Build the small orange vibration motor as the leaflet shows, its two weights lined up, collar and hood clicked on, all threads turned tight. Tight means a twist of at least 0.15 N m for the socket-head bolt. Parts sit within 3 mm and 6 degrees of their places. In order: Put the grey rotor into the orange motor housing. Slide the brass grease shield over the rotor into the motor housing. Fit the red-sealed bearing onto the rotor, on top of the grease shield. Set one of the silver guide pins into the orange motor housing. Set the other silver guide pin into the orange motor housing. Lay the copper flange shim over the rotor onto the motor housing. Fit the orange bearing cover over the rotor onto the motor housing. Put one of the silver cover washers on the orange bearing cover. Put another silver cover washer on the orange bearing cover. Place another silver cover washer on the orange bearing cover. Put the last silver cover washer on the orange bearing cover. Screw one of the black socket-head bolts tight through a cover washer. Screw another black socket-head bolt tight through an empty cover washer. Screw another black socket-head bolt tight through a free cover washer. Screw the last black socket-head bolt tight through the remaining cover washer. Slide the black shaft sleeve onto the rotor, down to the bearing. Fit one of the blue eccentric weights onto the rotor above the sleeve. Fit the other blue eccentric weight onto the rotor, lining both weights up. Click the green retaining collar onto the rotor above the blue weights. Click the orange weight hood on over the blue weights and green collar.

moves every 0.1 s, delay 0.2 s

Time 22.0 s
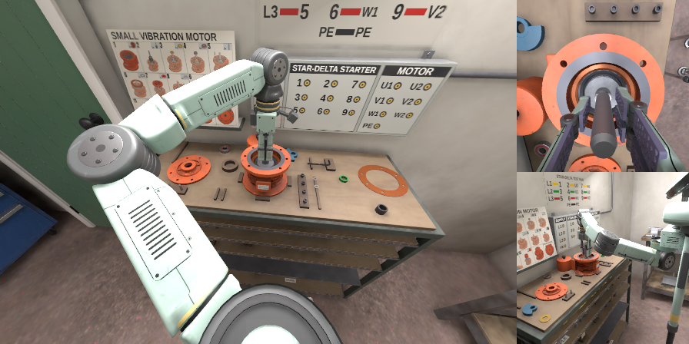C543 R506583366500600500490500400034e444544305 E509543

R453498498
R448499495
R447500493
R448500493
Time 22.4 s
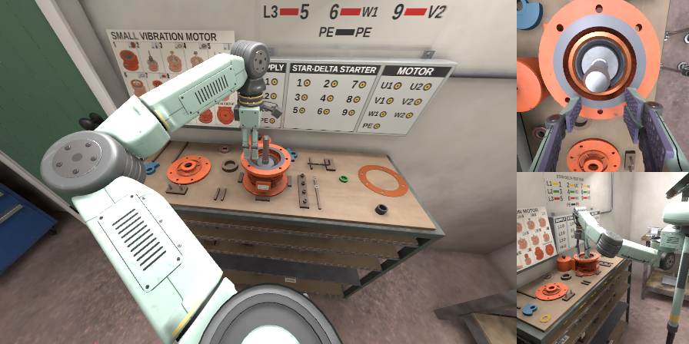C543 R489581366500600500490500400064e435546296 E509543

R447501493e484497470
R449503494e487493470
R450505494e489497475
R449507495e488506478
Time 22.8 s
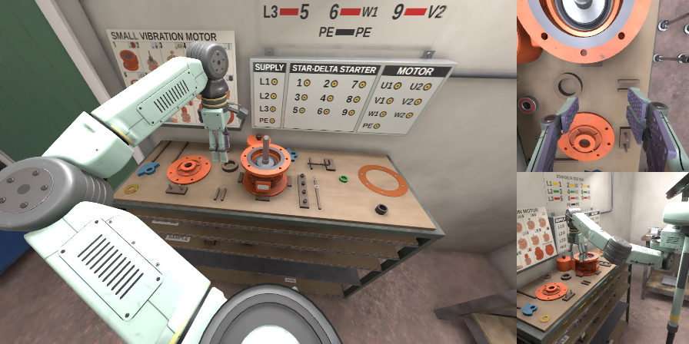C543 R466581362501600500490500400064e428546283 E509543

R448510494
R449512495
R450514495e492507485
R451515495e495498483
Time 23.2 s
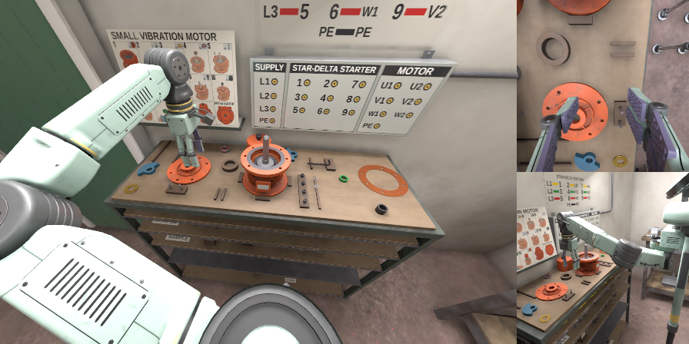C543 R444585359501600500490500400064e423550274 E509543

R450516495e496498485
R451515496
R449515496
R451515496
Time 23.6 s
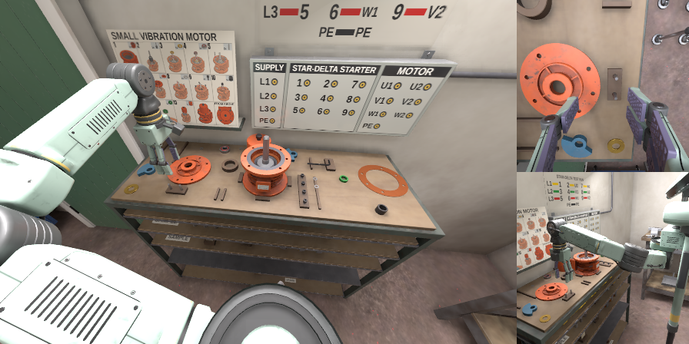C543 R422591357501600500490500400064e421552269 E509543

R450515495
R450515495
R450515496
R458516497
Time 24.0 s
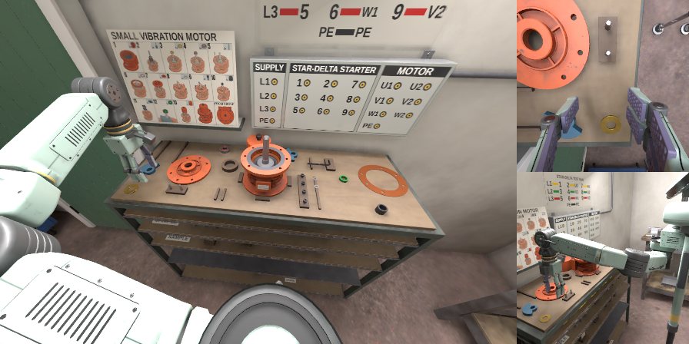C543 R400598354501600500490500400064e420556269 E509543

R471518498
R485514499
R494506500
hold
